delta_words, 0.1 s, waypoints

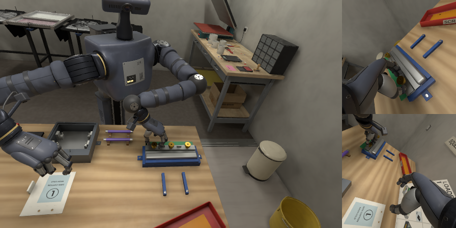R -281 470 295, 0 100 0, 100 0 -8, 62, tips 15 8 125, 24 86 125, 6 86 125, -10 40 66, -22 39 60. L 3 601 533, -1 100 0, -100 -1 6, 34, tips 15 -23 124, 24 -71 125, 6 -72 125, -10 -40 66, -22 -39 60. Base. Camera 670, 8 61 78, 99 -13 0

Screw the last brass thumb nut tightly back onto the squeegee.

R right 0 tipaway 0 open 1t500500500i500500500m500500500r500500500l500500500 L right 1 up 1 ccw 19 close 13t500492500i499509500m500509500r500499499l500499500 B500500500
